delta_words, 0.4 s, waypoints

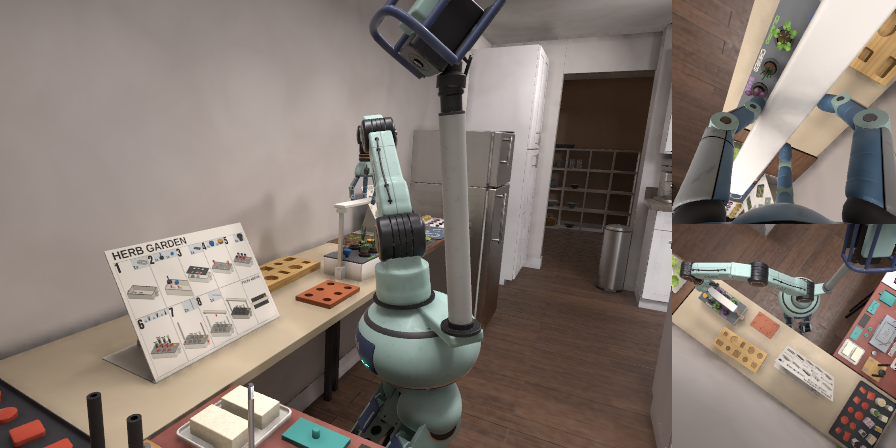R 125 231 1704, 2 100 -3, -84 3 54, 72, tips 0 -34 154, 41 26 146, -41 26 147. Base. Camera 517, 1 19 98, 100 -3 0

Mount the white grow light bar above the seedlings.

R down 4 close 4t500503499i500499500m500499500 B500500500
